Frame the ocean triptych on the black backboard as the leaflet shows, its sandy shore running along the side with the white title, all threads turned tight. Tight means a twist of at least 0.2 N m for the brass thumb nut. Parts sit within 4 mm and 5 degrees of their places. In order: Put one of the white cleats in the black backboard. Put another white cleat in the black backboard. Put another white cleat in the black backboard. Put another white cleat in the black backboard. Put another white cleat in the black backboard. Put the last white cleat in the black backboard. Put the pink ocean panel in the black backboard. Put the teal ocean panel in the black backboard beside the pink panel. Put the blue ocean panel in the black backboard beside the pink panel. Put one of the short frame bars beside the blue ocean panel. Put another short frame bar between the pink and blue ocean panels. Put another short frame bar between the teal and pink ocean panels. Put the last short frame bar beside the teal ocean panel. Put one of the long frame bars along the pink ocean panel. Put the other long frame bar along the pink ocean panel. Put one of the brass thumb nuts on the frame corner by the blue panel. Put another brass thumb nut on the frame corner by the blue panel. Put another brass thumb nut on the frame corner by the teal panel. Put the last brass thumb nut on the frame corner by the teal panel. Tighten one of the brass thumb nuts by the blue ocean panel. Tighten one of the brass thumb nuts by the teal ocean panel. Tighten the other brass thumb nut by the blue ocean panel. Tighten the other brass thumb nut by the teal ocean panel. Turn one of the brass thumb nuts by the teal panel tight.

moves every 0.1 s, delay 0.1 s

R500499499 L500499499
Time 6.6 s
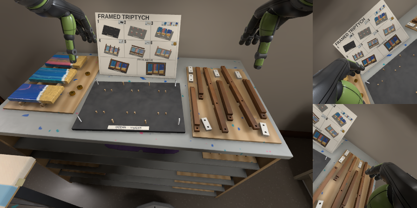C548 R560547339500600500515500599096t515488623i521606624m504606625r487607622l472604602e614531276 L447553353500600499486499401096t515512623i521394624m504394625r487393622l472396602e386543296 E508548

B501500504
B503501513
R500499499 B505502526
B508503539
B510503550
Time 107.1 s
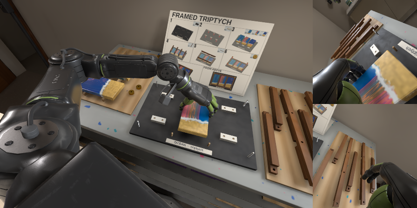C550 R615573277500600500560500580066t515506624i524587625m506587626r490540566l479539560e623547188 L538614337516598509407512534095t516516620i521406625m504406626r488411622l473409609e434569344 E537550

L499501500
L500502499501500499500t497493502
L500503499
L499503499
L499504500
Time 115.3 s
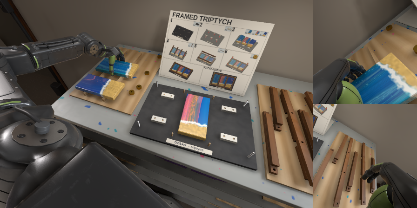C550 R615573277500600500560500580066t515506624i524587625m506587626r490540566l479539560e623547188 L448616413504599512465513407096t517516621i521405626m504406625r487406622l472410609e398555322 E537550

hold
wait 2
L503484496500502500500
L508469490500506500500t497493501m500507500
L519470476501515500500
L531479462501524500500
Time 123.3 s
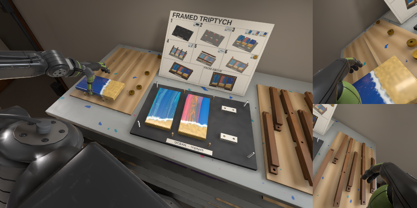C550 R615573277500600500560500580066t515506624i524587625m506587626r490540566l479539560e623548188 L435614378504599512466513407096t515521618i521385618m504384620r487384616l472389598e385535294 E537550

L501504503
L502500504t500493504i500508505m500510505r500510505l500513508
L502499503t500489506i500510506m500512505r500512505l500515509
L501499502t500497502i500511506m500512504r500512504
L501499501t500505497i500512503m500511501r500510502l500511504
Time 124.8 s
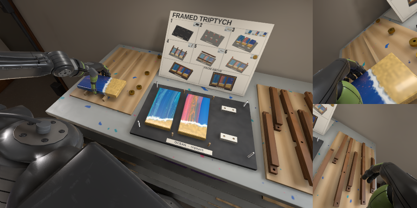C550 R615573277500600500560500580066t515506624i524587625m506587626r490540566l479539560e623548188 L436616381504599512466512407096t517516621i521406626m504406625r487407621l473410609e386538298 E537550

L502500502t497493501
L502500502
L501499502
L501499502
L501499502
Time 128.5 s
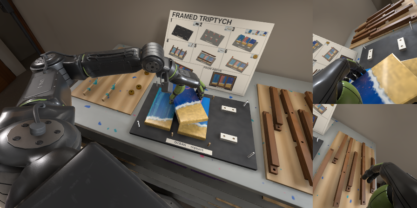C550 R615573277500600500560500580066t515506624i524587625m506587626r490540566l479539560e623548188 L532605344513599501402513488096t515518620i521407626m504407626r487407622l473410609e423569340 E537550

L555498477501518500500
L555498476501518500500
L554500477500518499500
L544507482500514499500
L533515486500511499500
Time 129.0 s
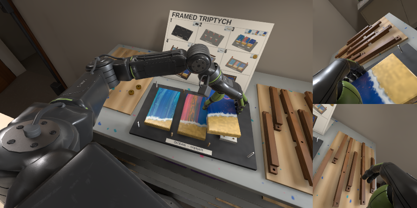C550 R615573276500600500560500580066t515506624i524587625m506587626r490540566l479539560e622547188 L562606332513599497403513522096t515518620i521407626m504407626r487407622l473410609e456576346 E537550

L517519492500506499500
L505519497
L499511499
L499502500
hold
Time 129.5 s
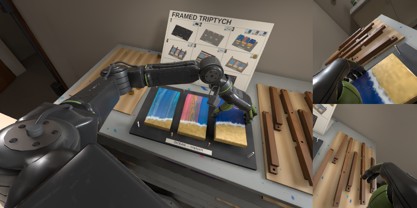C550 R615573276500600500560500580066t515506624i524587625m506587626r490540566l479539560e623547188 L569614328513599496405514529096t515518620i521407626m504407626r487407622l473410609e466581344 E537550

L499499500
hold
hold
L497499500
hold
L498498500
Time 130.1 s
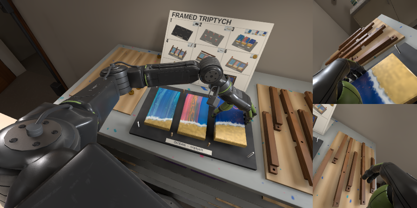C550 R615573276500600500560500580066t515506624i524587625m506587626r490540566l479539560e622547188 L568615329513599496405514529096t515518620i521407626m504407626r487407622l473410609e466581344 E537550

L498498500
hold
hold
L500499499500501501500
L502500497500502501500
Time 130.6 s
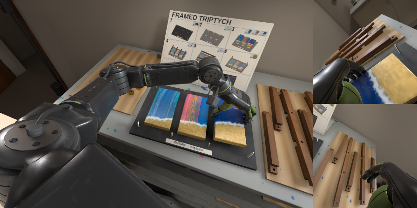C550 R615573276500600500560500580066t515506624i524587625m506587626r490540566l479539560e622547188 L568614329513599496405514529096t515518620i521407626m504407626r487407622l473410609e466581344 E537550

L503501496501503501500
L501501498
L500501499
L499503500t499493501i499507500r501503500
L499504499
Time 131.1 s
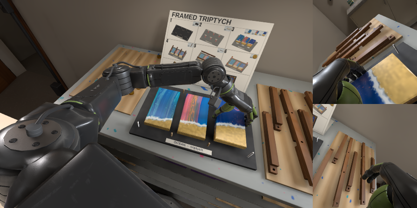C550 R615573276500600500560500580066t515506624i524587625m506587626r490540566l479539560e622547188 L569616328511599496406512532096t515518620i521407626m504407626r487407622l473410609e468581344 E537550

L499504499
L499504500e500499500
L498504500
L498502500
hold
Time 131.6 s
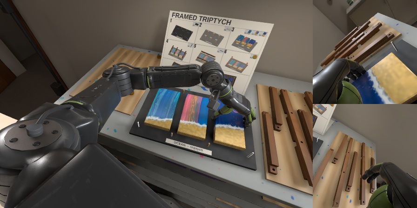C550 R615573276500600500560500580066t515506624i524587625m506587626r490540566l479539560e622548188 L569619328511599496406512532095t516517619i521407626m504407626r488407622l473410609e467582344 E537550

hold
Lt498495502i500506501m500505500
Lt499498501i500503500m500502500r500501500
Lt500500499i500499500m500499500r500499500l500499500
Lt500502498i500497500m500497500r500497500l500497499
Lt500504497i500496500m500495500r500495500l500496498
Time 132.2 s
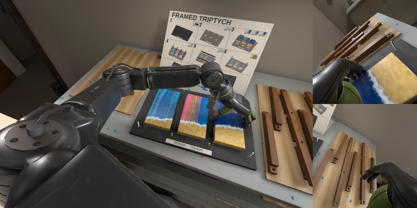C550 R615573276500600500560500580066t515506624i524587625m506587626r490540566l479539560e622548188 L569619328511599496406512532096t516519619i521406625m504406626r488407622l473409609e467582344 E537550

Lt501503498i500496500
Lt498502499i500495500m500491500r500492500l500493497
Lt499498501i500489497m500488498r500487498l499485493
Lt497495503r500490498
L498498500t501493504r500494498l499493496
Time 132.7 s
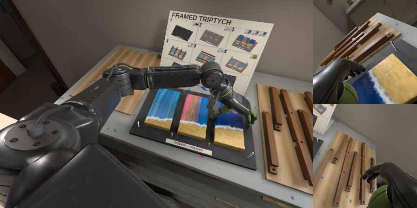C550 R615573276500600500560500580066t515506624i524587625m506587626r490540566l479539560e622548188 L569619328511599496406512532096t515521617i521396624m504394625r488394621l473399604e467582344 E537550

L497496500t498494504
L498491500t499495503r500499500l500498499
L498485500t497496501l499496497
L497476501500499500500t502497500
L493468502500497501500t503500500
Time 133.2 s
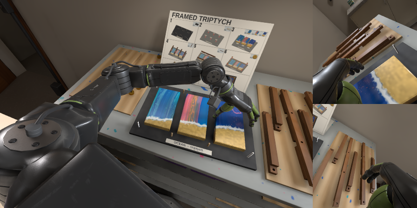C550 R615573276500600500560500580066t515506624i524587625m506587626r490540566l479539560e622548188 L569614328511599496406512532096t513513622i521392623m504391624r488390620l472395602e467580344 E537550

L482463507499491501500t503502500l500499499
L470462513499483501500t501502500
L460467519499477502500t500501500
L454473521499474503500l500498499
L453476522499473503500
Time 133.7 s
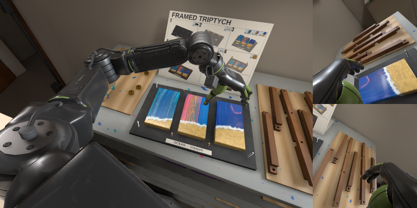C550 R615573276500600500560500580066t515506624i524587625m506587626r490540566l479539560e622548188 L555596335509600498401510504096t516515622i521392623m504391624r488390620l473398603e456571348 E537550

L453477522499472503500e461480498
L454477521499473503500l499496498
L454476522499473503500
L453476522499472503500l499497498
L454477522499473503500l499497498
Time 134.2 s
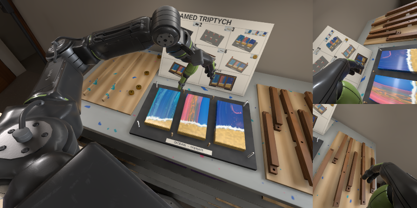C550 R615573276500600500560500580066t515506624i524587625m506587626r490540566l479539560e623548188 L530583347505600500412505453096t515515622i521392623m504391624r488390620l472394601e435562346 E537550

L459480519499476503500
L466482516499480503500
L474486512499485502500
L481489509500488502500
L489494505500493501500
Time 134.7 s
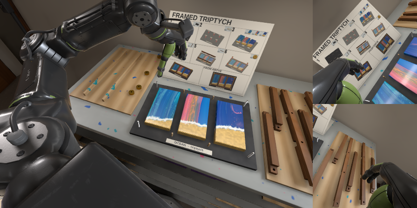C550 R615573277500600500560500580066t515506624i524587625m506587626r490540566l479539560e623548188 L511574356501600500436501423096t515515622i521392623m504391624r488390620l472393600e424556342 E537550

hold
hold
hold
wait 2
L500499498
hold
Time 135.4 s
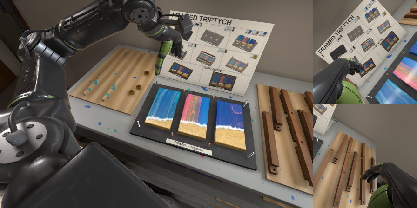C550 R615573277500600500560500580066t515506624i524587625m506587626r490540566l479539560e623548188 L509573357501600500439501421096t515515622i521392623m504391624r488390620l472393600e423555342 E537550

hold
hold
B500498506
B500494518
B500489532
B500484545
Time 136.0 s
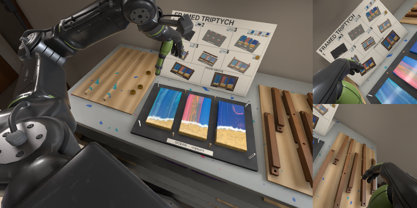C550 R615573276500600500560500580066t515506624i524587625m506587626r490540566l479539560e623548187 L509574357501600500439501421096t515515622i521392623m504391624r488390620l472393600e424555341 E537550

B501481556
B501478565
B501476571
B501475573
B501476570
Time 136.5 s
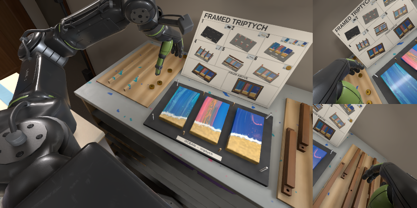C550 R615573277500600500560500580066t515506624i524587625m506587626r490540566l479539560e623548188 L509573357501600500439501421096t515515622i521392623m504391624r488390620l472393600e424555342 E537550

B501477566
B501480560
B500484549
B500487537
B500492523
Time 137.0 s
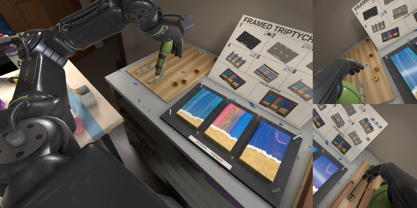C550 R615573277500600500560500580066t515506624i524587625m506587626r490540566l479539560e622548188 L509573357501600500439501421096t515515622i521392623m504391624r488390620l472393600e423555342 E537550

hold
hold
hold
hold
hold
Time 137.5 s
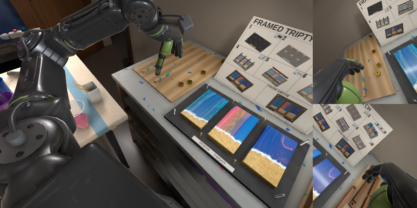C550 R615573277500600500560500580066t515506624i524587625m506587626r490540566l479539560e623548188 L509574357501600500439501421096t515515622i521392623m504391624r488390620l472393600e424555342 E537550

hold
E492500
E469500
E437500
E404500
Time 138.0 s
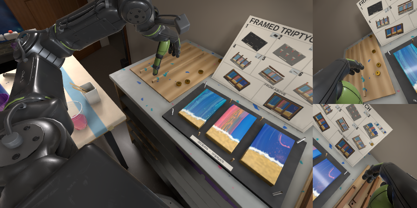C550 R613573281500600500557500582066t515506624i524587625m506587626r490540566l479539560e624548192 L505573357501600500442501419096t515515622i521392623m504391624r488390620l472393600e419555339 E535550

E378500
E363500
E362500
E374500
E399500
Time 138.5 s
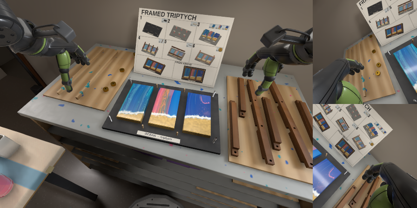C550 R564573339500600500498500600066t515506624i524587625m506587626r490540566l479539560e625548274 L431573337500600501501501400096t515515622i521392623m504391624r488390620l472393600e373555272 E499550

E432500
hold
hold
hold
hold
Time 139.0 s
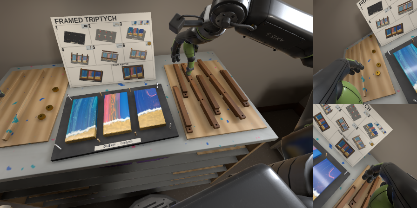C550 R521573355500600500462500593066t515506624i524587625m506587626r490540566l479539560e601548317 L398573305500600501537501407096t515515622i521392623m504391624r488390620l472393600e367555224 E478550

hold
hold
R503500500500502500500t500501500i500498500m500499500
R514505505500510500500t500504500i500497500m500498499
R527511510500519500500t500509500i500495500m500496499r500500498l500500498
R537514513500526500500t500504500i500498500m500498500r499500500l501500500
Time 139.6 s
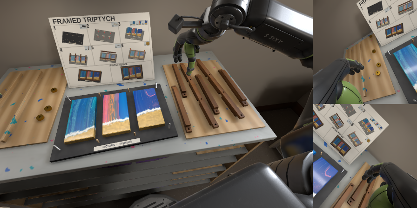C550 R524575357500600500471500596062t515508624i524585625m506586625r490540566l479539560e602548317 L397573305500600501538501407096t515515622i521392623m504391624r488390620l472393600e367555223 E477550

R542516516500530500500t501510500i500494500m500494500r500500498l500500498
R542517517500531499500t500502500i500498500m500499500r500500501l500500501
R543517517500531499500t500509499i500495500m500495499r500500499l500500499
R543517516501531499500t500501500i500499500m500499500r500500502l500500501
R542516516501531499500t500508499i500495500m500495500r500500499l500500499
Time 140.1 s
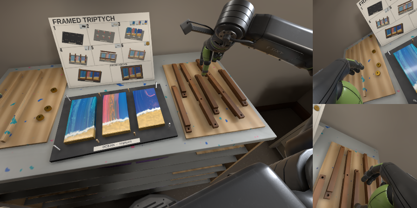C550 R547584366500600499527501596047t515518624i524579625m506581624r490540565l479539559e607551311 L397573305500600501538501407096t515515622i521392623m504391624r488390620l472393600e367555223 E477550

R542517516500530499500t500498500i500500501m500499501r500500501l500500501
R542517516500530500500t500506499i500496500m500497500r500500499l501500500
R543517516500531500500t500499501i500497500m500496501r500500501l501500501
R542516516501531499500t500504500m500498500
R542516516501531499500t501512498i500493499m500493499r500501498l500500498
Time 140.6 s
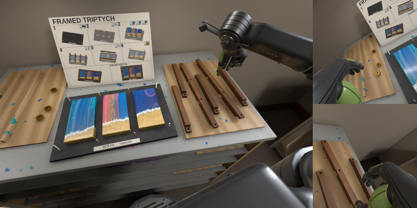C550 R570594375499600500576501566039t515522624i523575625m506576625r490540565l479539559e609554309 L397573305500600501538501407096t515515622i521392623m504391624r488390620l472393600e367555223 E477550

R541516516500530499500t500502500i500495500m500495500r500500501l500500501e494501508
R536515515500527499500m500495500r500500501l500500501
R532514512500524499500t499498501m500499500r500500501l500500501
R521515507500515500500t500497501r500500501
R510514503501508500500t500503500i500498500m500498500r500500499l500500499
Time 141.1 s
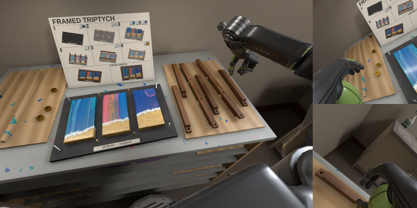C550 R590603383500600499598500521030t515526624i523570625m506570625r490540566l479539560e605555313 L397574305500600501538501407096t515515622i521392623m504391624r488390620l472393600e367555223 E477550

R503508500t500499500i500499500m500499500r500500501l501500500
hold
R500499499i500501500
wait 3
R499498498
R498498498
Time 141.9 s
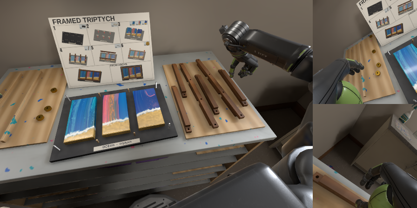C550 R592607384500600500599500517030t515525624i523569625m506569625r490540567l479539560e605557314 L397573305500600501538501407096t515515622i521392623m504391624r488390620l472393600e367555223 E477550

hold
hold
hold
R498509495
R497518492
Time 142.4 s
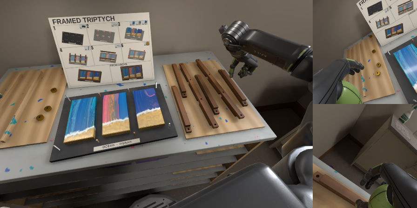C550 R591607384500600500599500517030t515525624i523569625m506569625r490540567l479539560e605557314 L397573305500600501538501407096t515515622i521392623m504391624r488390620l472393600e367555223 E477550

R498519493
R499516496
R499512497
R499509498
R500504499
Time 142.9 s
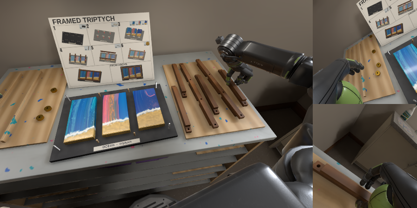C550 R590616381500600500599500517030t515525624i523569625m506569625r490540567l479539560e605559313 L397573305500600501538501407096t515515622i521392623m504391624r488390620l472393600e367555223 E477550

hold
hold
Rt500505500i500494500m500495500
Rt500502500i500499500m500499500r500500499
Rt501510498i500495499m500496499r500500498l500500499
Rt500504500i500495500m500496500r500500499l499500500
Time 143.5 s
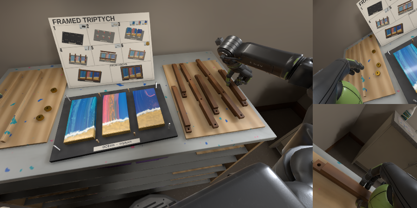C550 R590617382500600500599500517024t515527624i524566625m506566625r490540566l479539560e605559313 L397573305500600501538501407096t515515622i521392623m504391624r488390620l472393600e367555223 E477550

Ri500496500
Rt499496501i500501500m500497501r500500501
Rt500503499i500498499m500499499
Rt501513496i499493498m500496498r500500498l501500498
Rt502522493i498489497m499491496r500500497
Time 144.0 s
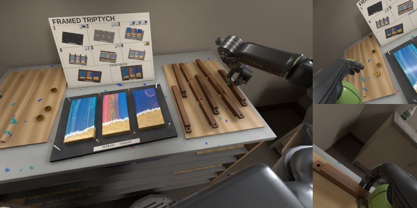C550 R590617382500600500599500517019t515529624i524564625m506563625r490540566l478539560e605559313 L397573305500600501538501407096t515515622i521392623m504391624r488390620l472393600e367555223 E477550

Rt502521493i498489497m499490496l501501497
Rt502521493i498488496m499490496r500500497l501501497
Rm500490496r500500497
Ri499488496r500500497l500500498
Rt502521492r500500497l500500498
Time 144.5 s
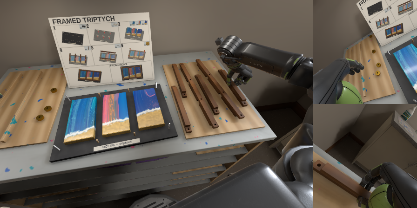C550 R590617382500600500599500517015t515533624i523562625m506562624r490540561l479540555e605559313 L397573305500600501538501407096t515515622i521392623m504391624r488390620l472393600e367555223 E477550

hold
Rr500501497l500501498
hold
R499496499
R497483498r499501499l500501498
R492469497
R477466491
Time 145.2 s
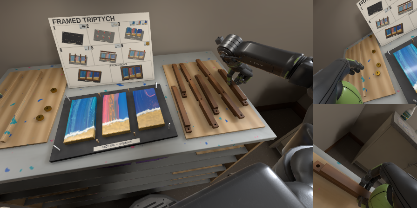C550 R590615381500600500599500517015t515533624i524562625m506562625r490541557l479541552e605559313 L397573305500600501538500407096t515515622i521392623m504391624r488390620l472393600e367555223 E477550

R460471485t502520493r500501499
R450484482500499499500
R447495481e481492518
R445500480499499500500e477483520 Le499498499
R446500480499499500500e472479520
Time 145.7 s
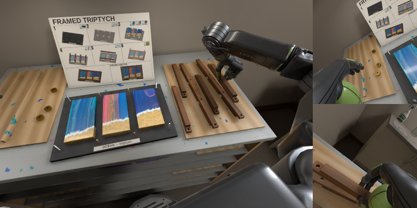C550 R569604374500600501598499518015t515533624i524562625m506562625r490542556l478542551e599556319 L397574305500600501538500407096t515515622i521392623m504391624r488390620l472393600e367555223 E477550

R446501479500499500500e468481521
R446500480500499500500e464484521
R445500480e460483520
R445500481500499501500e454476518
R446501480500499500500e450470514
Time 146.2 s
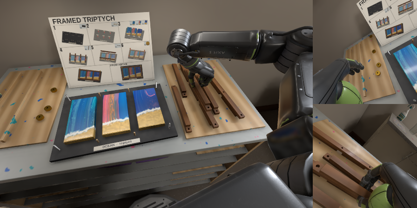C550 R539605364500600500598499520015t515533624i524562625m506562625r490542556l478542551e581546330 L397573305500600501538501407096t515515622i521392623m504391624r488390620l472393600e367555223 E477550

R448500481e445469510
R455500483e452476505
R463500486500499501500e460484502
R472500489e469488500
R480499493e477492499
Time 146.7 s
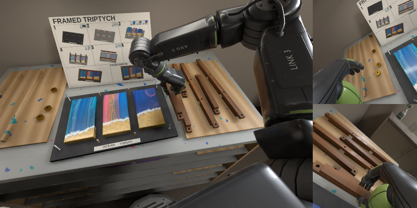C550 R513606355501600500598499521015t515533624i524562625m506562625r490542556l478542551e556532335 L398573305500600501538500407096t515515622i521392623m504391624r488390620l472393600e368555222 E477550

R490500496
hold
R501499499
hold
hold
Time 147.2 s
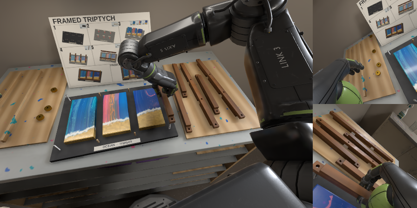C550 R507606353500600500598500522015t515533624i524562625m506562625r490542556l478542551e549530334 L398573305500600501538501407096t515515622i521392623m504391624r488390620l472393600e368555222 E477550

hold
R502499500
R503499500
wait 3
R500499499
R498500497
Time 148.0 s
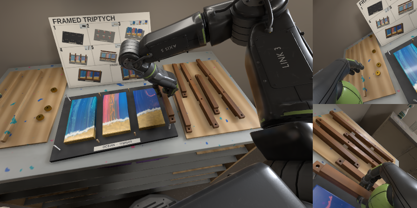C550 R507606353500600500598500522015t515533624i524562625m506562625r490542556l478542551e550530334 L397573305500600501538501407096t515515622i521392623m504391624r488390620l472393600e368555222 E477550

R497501496t503519493m499491497r500501500
R498501496500501499500
R499501497
R500502498500500500500
R501503499
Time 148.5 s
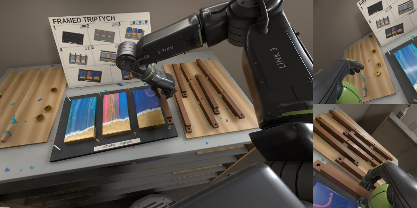C550 R506607352501600500598499521015t515532624i524562625m506562625r490543556l478542551e548531335 L397573305500600501538501407096t515515622i521392623m504391624r488390620l472393600e368555222 E477550

R502504499
R502505500m500492496
R501505500
R501504500t502518493
R501504499
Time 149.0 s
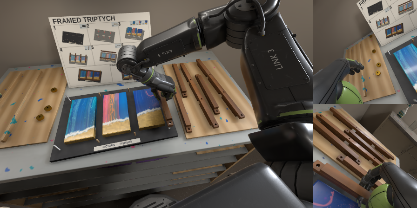C550 R506610352501600500598499521015t515532624i524562625m506562625r490543556l478542551e548532335 L397573305500600501538501407096t515515622i521392623m504391624r488390620l472393600e368555222 E477550

R501505499
R501505499t503521493i498488496
R501504499m499491497
R501504499
R501505500
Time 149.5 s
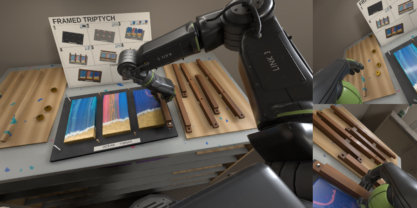C550 R506613352501600500598499521015t515532624i524562625m506562625r490543556l478542551e547534335 L397573305500600501538501407096t515515622i521392623m504391624r488390620l472393600e368555222 E477550

R501505500t502520493m500492496
R501503499
hold
Rt502519493i498489496
hold
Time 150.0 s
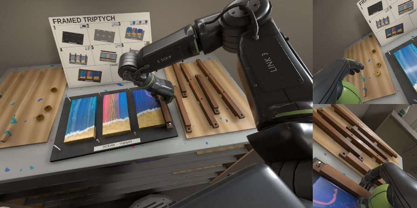C550 R506615352501600500598499521015t515532624i523562625m506562625r490543556l478542551e547535336 L397573305500600501538501407096t515515622i521392623m504391624r488390620l472393600e368555222 E477550

Rt502517494m499493497
Rt501508498i500495499m500497499
Rt500499500i501500500m500501500
Rt500497500i500503500m500502500
Rt500495500i500504500m500504500
hold
Ri500502500
